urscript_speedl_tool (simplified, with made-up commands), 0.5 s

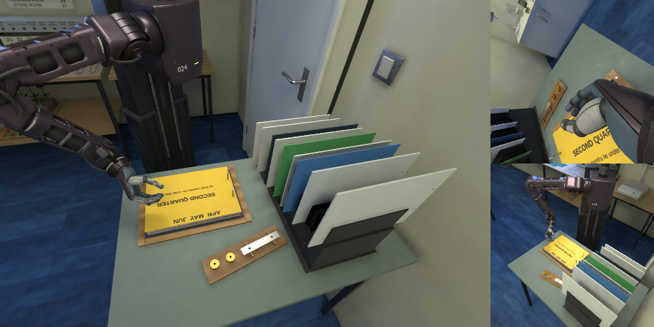R -211 510 400, 99 11 1, -7 69 -72, 13, tips 13 26 104, 18 52 105, 3 53 105, -10 53 102, -23 54 92. Base. Camera 660, 4 70 72, 100 -6 0

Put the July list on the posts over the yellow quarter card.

speedl(in_tool([0.076, -0.013, 0.224, 0.16, 0.06, -0.65]), a=5)
rq_move(213)
set_thumb([0.000, 0.000, 0.000])
set_index([0.000, 0.000, 0.000])
set_middle([0.000, 0.000, 0.000])
set_ring([0.000, 0.000, 0.000])
set_little([0.000, 0.000, 0.000])
set_base([0.000, 0.000, 0.000])
